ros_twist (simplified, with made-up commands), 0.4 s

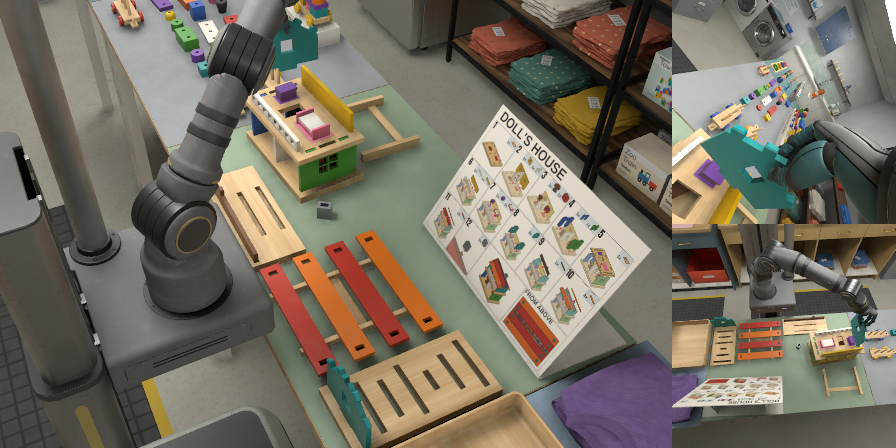R 439 443 310, 24 6 -97, 7 99 8, 5, tips 13 29 105, 20 47 106, 6 47 106. Base. Camera -86 -856 1103, 32 64 -70, 90 -44 0

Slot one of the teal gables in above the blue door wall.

twist: {linear: {x: -0.009, y: 0.093, z: -0.151}, angular: {x: -0.02, y: -0.01, z: 0.20}}
gripper: {position: 0.000}
thumb: {thumb_x: 0.000, thumb_y: 0.000, thumb_z: 0.000}
index: {index_x: 0.000, index_y: 0.000, index_z: 0.000}
middle: {middle_x: 0.000, middle_y: 0.000, middle_z: 0.000}
cmd_vel: {linear: {x: 0.000, y: 0.000}, angular: {z: 0.000}}
